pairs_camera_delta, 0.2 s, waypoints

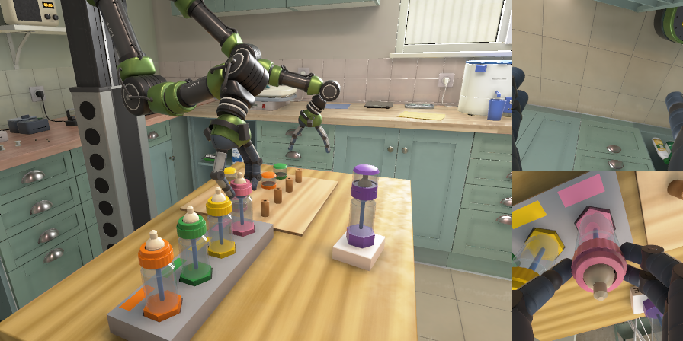R -34 35 708, 15 95 26, 65 -29 70, 39, tips 0 -29 145, 12 28 146, -12 27 146. L 212 -91 1346, 2 94 33, -96 -7 26, 126, tips 0 75 145, 12 -74 147, -12 -74 147. Base. Camera 1262, -2 -94 -33

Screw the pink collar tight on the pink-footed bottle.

R: position x=-1 y=+0 z=+0 rotation rx=+0.5 ry=+18.1 rz=+7.1 grip=-13 thumb thumb_x=+0 thumb_y=+1 thumb_z=+0 index index_x=+0 index_y=-1 index_z=+0 middle middle_x=+0 middle_y=-1 middle_z=+0 | L: position x=+0 y=+0 z=+0 rotation rx=+0.0 ry=+0.0 rz=+0.1 | base forward=+0 left=+0 turn_left=+0.0
